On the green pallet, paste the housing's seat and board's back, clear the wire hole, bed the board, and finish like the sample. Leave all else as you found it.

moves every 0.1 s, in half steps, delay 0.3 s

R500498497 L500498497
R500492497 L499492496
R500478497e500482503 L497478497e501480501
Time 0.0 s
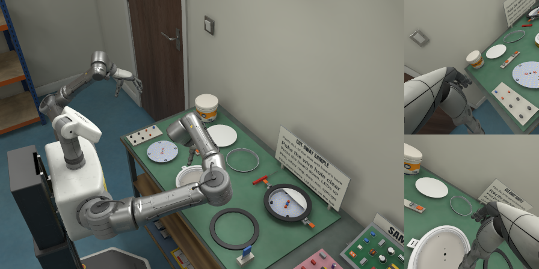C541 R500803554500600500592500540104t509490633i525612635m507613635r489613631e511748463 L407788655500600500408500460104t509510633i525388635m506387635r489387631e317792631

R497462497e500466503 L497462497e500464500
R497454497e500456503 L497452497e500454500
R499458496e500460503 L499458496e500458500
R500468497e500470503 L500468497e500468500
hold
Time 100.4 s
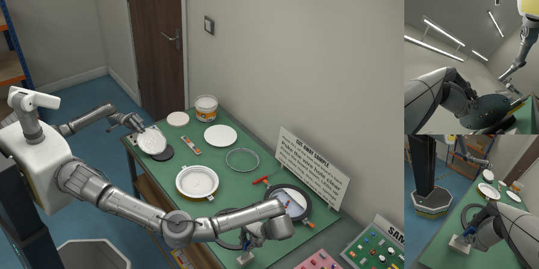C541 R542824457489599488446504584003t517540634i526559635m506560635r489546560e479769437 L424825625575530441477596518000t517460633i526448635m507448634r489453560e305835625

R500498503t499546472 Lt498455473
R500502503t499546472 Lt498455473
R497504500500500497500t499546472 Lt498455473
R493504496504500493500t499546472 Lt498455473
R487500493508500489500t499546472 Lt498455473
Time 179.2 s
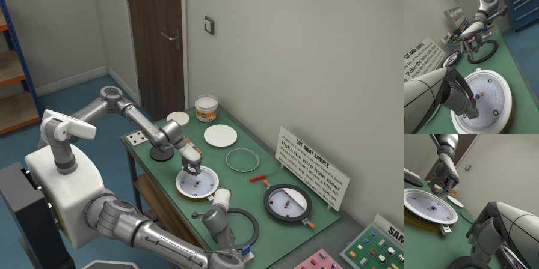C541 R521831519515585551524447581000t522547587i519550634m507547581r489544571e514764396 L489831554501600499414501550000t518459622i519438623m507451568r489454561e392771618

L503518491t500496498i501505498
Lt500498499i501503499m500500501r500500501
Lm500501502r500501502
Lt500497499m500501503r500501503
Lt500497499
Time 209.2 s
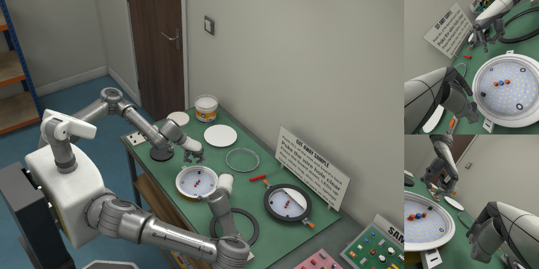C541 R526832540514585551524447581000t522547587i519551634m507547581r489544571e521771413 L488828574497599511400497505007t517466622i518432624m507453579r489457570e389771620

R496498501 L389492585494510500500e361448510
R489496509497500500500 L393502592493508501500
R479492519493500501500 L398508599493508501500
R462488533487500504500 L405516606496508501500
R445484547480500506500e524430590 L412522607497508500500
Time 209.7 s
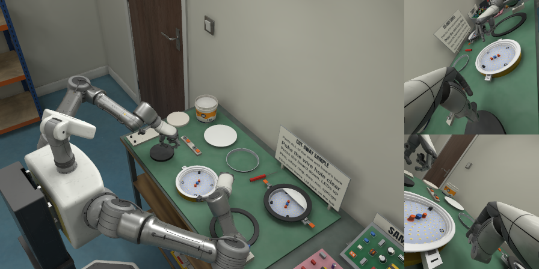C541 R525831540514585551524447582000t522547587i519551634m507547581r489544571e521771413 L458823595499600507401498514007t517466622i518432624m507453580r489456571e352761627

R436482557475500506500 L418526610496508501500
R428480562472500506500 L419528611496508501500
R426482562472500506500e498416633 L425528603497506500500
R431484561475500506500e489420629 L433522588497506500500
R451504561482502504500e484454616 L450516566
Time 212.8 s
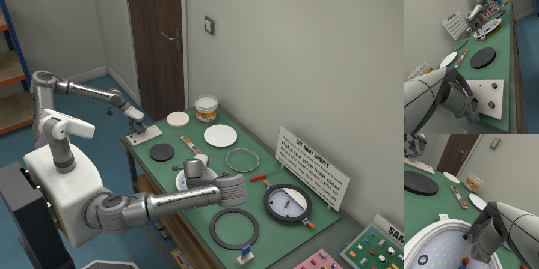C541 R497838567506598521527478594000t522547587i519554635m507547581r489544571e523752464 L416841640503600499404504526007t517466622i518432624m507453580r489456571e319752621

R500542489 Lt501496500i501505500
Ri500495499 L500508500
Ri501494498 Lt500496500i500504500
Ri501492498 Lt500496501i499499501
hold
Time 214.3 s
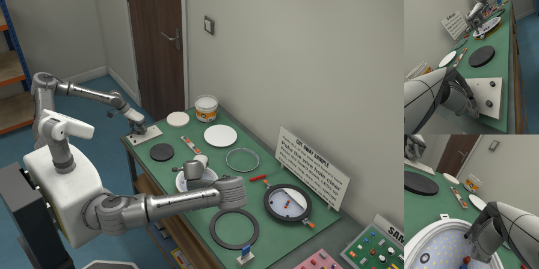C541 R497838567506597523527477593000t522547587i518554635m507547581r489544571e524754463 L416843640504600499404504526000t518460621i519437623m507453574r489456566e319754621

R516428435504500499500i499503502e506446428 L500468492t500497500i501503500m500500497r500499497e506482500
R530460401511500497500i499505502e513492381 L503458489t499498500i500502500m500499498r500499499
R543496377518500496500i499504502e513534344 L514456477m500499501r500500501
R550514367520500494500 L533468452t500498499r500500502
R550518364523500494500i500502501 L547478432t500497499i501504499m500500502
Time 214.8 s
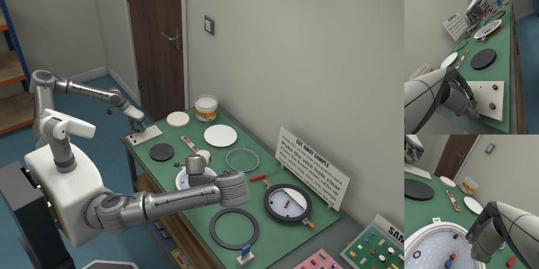C541 R500825560507597523527476593000t522547587i519547633m507547581r489544571e524742456 L417838640504600499404504526000t518461622i519437623m507453570r489455561e318751620

R550520364523500494500i499503501 L552484422499500501500
R550522367523498494500e445552334 L556490417
R544520378520498494500e439536359 L561494412499500501500
R537522394516500496500e442528387 L566498410496500501500
R528518421510500498500e455518425 L567498409496500501500t500496499r500501501
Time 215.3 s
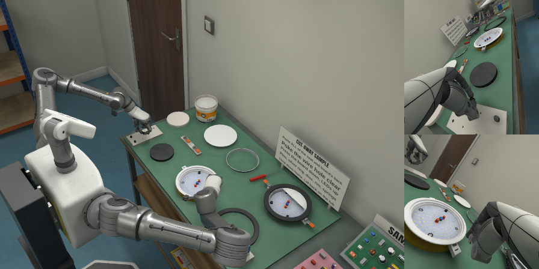C541 R513828526512590541525457587000t522547587i519550634m507547581r489544571e521754411 L427831625502600499404503526000t518461622i519437624m507452571r489455563e320748621

R518512450506500500500e474506461 L570498406496500501500t500496499
R508506477 L568500405497500503500t500496499
L567500406497500503500t500496499r500499500
L567498406496500501500t500497499
L568496405496500501500t500497499
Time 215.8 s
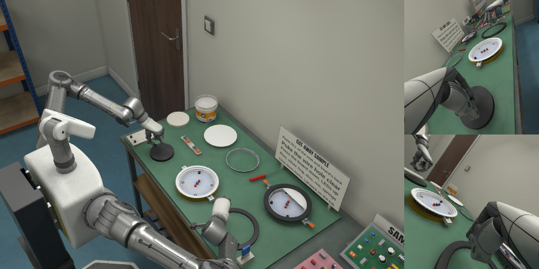C541 R521831506515585551524447581000t522547587i519551634m507547581r489544571e508759386 L445830601500600496404501526000t518461622i519437624m507452571r489455564e335755626

L568498405t500497499e602536496
L570498406497500503500t500497499e609534489
L568498407t500496499i500504498e607534482
L568496405496500501500t500497499i500503498e610530473
L568498405496500501500t500496499i500504498
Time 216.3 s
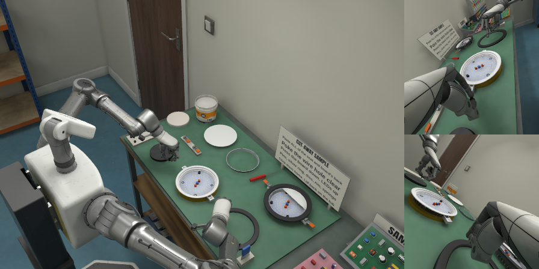C541 R521831506514585551524447581000t522547587i519551634m507547581r489544571e507759385 L463830575497600494404499526000t518461622i519437624m507452571r489454564e360766627

L567498406496500501500t500495498i501505498r500500499
L564500409t500494498m500500499r500500498
L559504417497500500500t500494498i501506497m500500498
L545520435t500493498i501507497m500500497r500499498
L531532454t500493497
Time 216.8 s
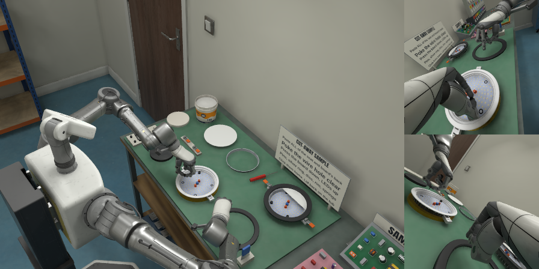C541 R521831506514585551524447581000t522547587i519551634m507547581r489544571e507759385 L482830550494599490404496526000t518461622i519437624m507452571r489454563e389773619

L517536472t500493498
L508530483t500493498m500499499r500500499
L503518491t500496499i501504498
L500504497500500500500t500497499i501503499m500500501r500501501
Lt500497499m500501503r500501502
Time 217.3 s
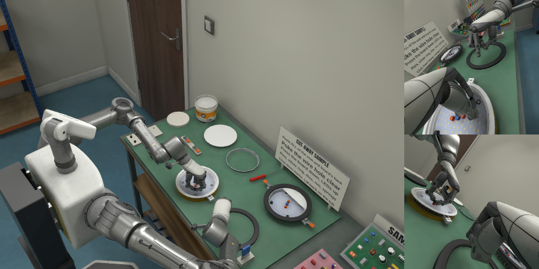C541 R521831506514585551524447581000t522547587i519551634m507547581r489544571e507759385 L492836536493599489404496526000t518460622i519438623m507452568r489453561e405781609

Lt500497499r500501503
Lt500497499m500501502
hold
R496498501 L494498503
R494498503 L493498504
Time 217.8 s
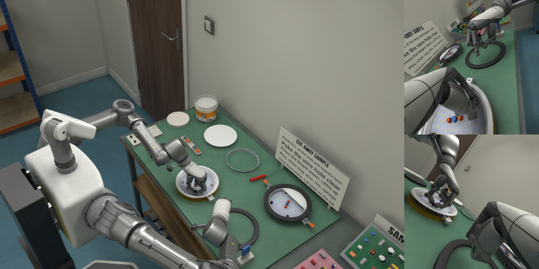C541 R521831506514585551524447581000t522547587i519551634m507547581r489544571e507759385 L493838536493599489404496527000t518461622i519437624m507452571r489455563e406783608

Le500492503
hold
R496498501
hold
L497500500
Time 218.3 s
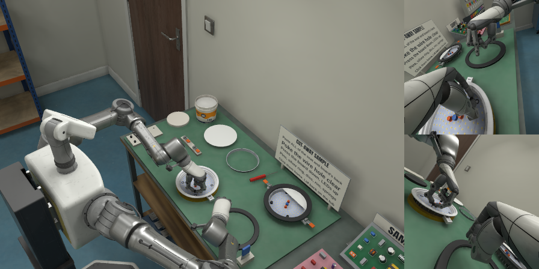C541 R520831506514585551524447581000t522547587i519551634m507547581r489544571e507760385 L492838536493599489404496527000t518461622i519437624m507453571r489455564e405782609

L499506499
L500510497
L500510497
L499508499
hold
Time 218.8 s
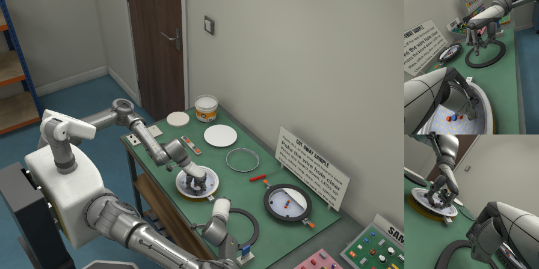C541 R520831506514585551524447581000t522547587i519551634m507547581r489544571e507760385 L492839536493599489404496527000t518461622i519437624m507453571r489455564e405782609

L497500500
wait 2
L497502500
L497504500
L497506500
L497504500
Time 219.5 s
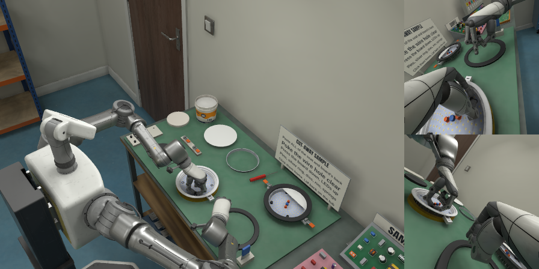C541 R520832506514585551524447581000t522547587i519551634m507547581r489544571e507760385 L493840536493599489404496527000t518461622i519437624m507453571r489455564e406784608

hold
hold
hold
L499500501
L499502501i500502499
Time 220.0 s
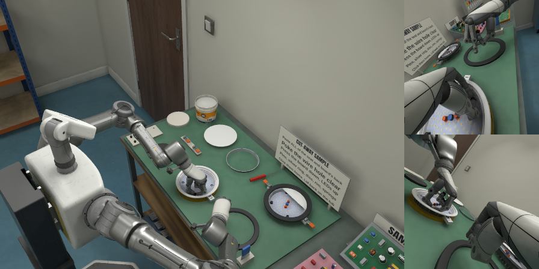C541 R520831506514585551524447581000t522547587i519551634m507547581r489544571e507760385 L493842536493599489404496527000t518461622i519437624m507453571r489455564e406785608

R499498501 Lt500499500i500501500
L496502499t500501500i500499500
hold
Lt500501500i500499500
Lt500501500i500499500
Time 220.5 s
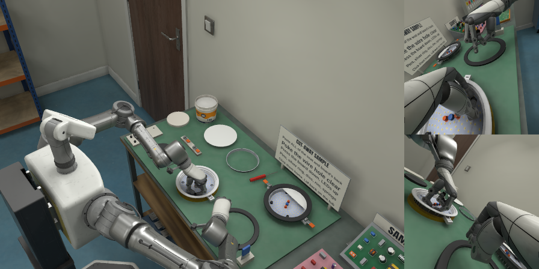C541 R520832506514585551524447581000t522547587i519551634m507547581r489544571e508760385 L493842536493599489404496527000t518461622i519437624m507453571r489455564e405785608

Lt500503500i500496500
Lt500504500i500495500
hold
Lt500501500i499495501
hold
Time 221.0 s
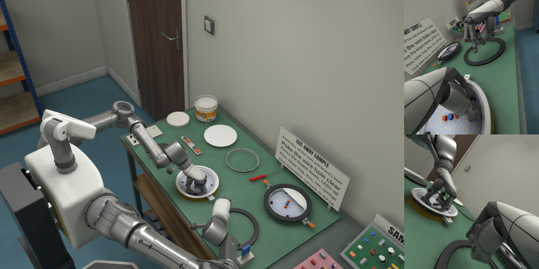C541 R520832506514585551524447581000t522547587i519551634m507547581r489544571e508760385 L492842536493599489404496526003t517464622i519436623m507453571r489455564e405785608

L499490499i499496501
L499480499i500496501
L500464500
L496452504500502500500i500502500m500500504r500501503
L485444521501508499500m499500506r500501505
L469446543500518497500m499500506r500501506
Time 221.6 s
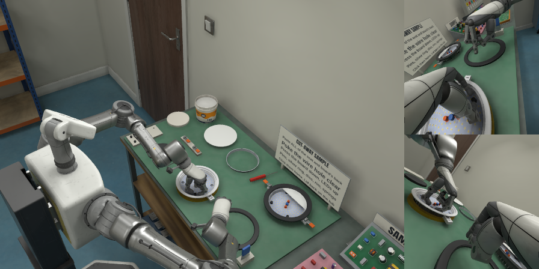C541 R521832506514585551524447581000t522547587i519551634m507547581r489544571e508760385 L493840536493599489404496527008t517466622i518430624m507453571r489455564e405784608

L447460574500530497500m500500504
L430474600500540497500
L422480614500546497500m500500502r500500501
L421482618500548497500
L421482618500548497500
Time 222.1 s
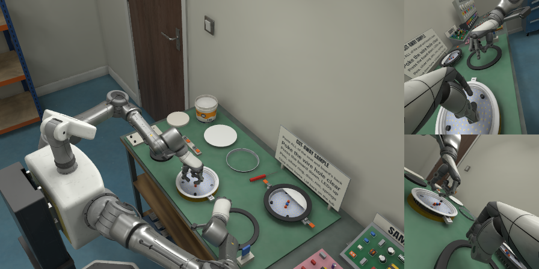C541 R521832506514585551524447581000t522547587i519551634m507547581r489544571e508760385 L487828545494599491408498539007t517466622i518432624m507453578r489456570e398772616

L421482618500548497500
L418484615500550497500
R496498501 L415490613501552499500e442496510
R490496507497498500500 L413500603501552499500e452502506
R482492516493494499500 L410506594501552499500e456506505
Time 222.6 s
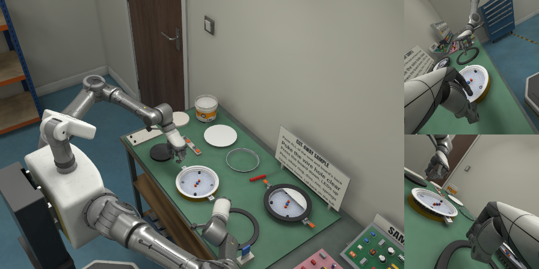C541 R520831506514585551524447581000t522547587i519551634m507547581r489544571e507760385 L467824575495600494432500573007t517466622i518432624m507453580r489456571e372760626

R465488533487490502500 L408516586501552499500
R448484550480484503500 L406524579501554499500
R440480561475480503500 L406530570501554499500
R434480567475480503500e546448599 L406532565501552499500e470506499
R431482567472480503500e544440613 L410532560501548499500e473504499
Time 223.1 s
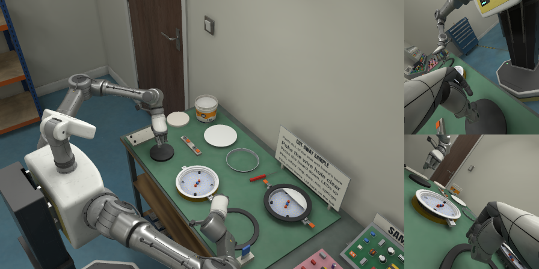C541 R517830510512587547521451585000t522547587i519551634m507547581r489544571e510759389 L444824601497600498472501596007t517466622i518432624m507453580r489456571e357761627

R434486564472480503500e537432626 L418528552501544499500e476506499
R447504563479486502500e530454624 L438522537501534499500e484506499
R465524558489492500500e522490606 L461514523501522501500
R479528544e515514576 L482506510501510501500
R490520527e509520542
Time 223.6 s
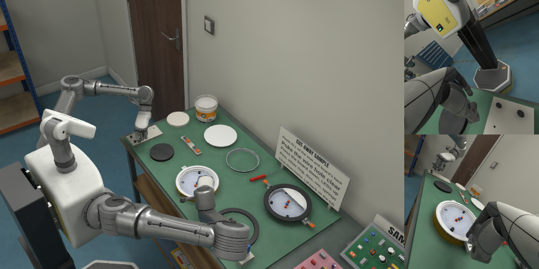C541 R499827526501596526505474596000t522547587i519551634m507547581r489544571e521744415 L422832618500600499516501599007t517466622i518432624m507453580r489456571e347762627

R496510510e504516518
R499502501e501508507
R499498499500500500500e501504501 L499498499
hold
hold
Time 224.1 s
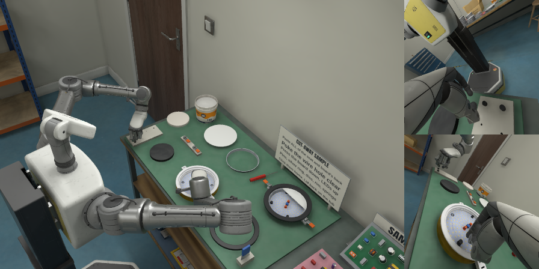C541 R494833537500598521502479598000t522547587i519551634m507547581r489544571e524745432 L417834622500600500526500597007t517466622i518432624m507453580r489456571e345762627

hold
hold
R501498496 L500498497
L500498494
hold
R500498497
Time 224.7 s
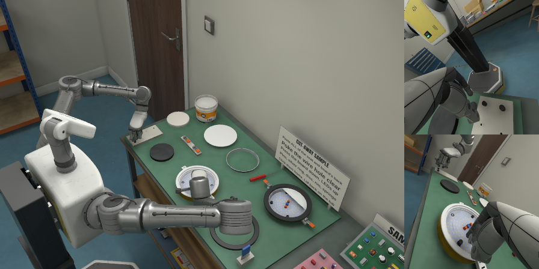C541 R494833537500598521501479598000t522547587i519551634m507547581r489544571e524745432 L417834622500600500526500597007t517466622i518432624m507453580r489456571e345762627

hold
hold
R494508494
R490518493 L497500500
R490522490 L493510504499500501500
R493522490 L489520511496500501500
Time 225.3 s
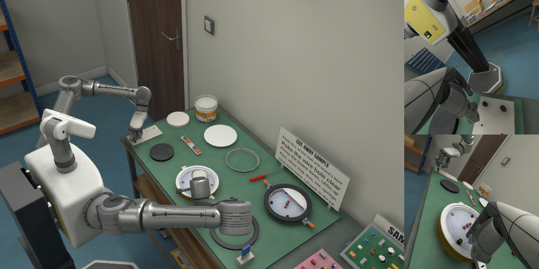C541 R494833536500598521502479598000t522547587i519551634m507547581r489544571e524745431 L417834621500600500526500597007t517466622i518432624m507453580r489456571e345762627

R497522489 L486528514
R498522490 L485530513496500501500
R498526487 L490528507
R500534486 L499522501
R501538487i500499500 L501518499
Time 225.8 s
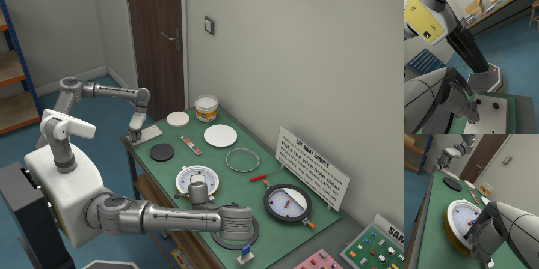C541 R493838534501598521501479598000t522547587i519552634m507547581r489544571e525751430 L414839624499600497526503597007t517466622i518432624m507453580r489456571e345765627

R501542487 L501512499t500498500i500502500
L501508501t500496500i500505500
Ri501494498
R504542496i501493498 Lt500496501
Lt500496501i500504501
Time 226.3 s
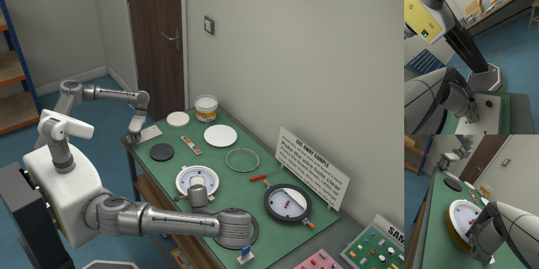C541 R492838533501597524501476597000t522547587i517558636m507547581r489544571e525753427 L413843624499600496526504597006t517465622i518433623m507453580r489456571e346768627

Lt500500501
Ri502491497 Lt500499500i500501500
Ri502490497 Lt500496498i500503498m500500499r500500499
Ri502489497 Lt500493497i501506497m500500496r500500497
Lt500493498
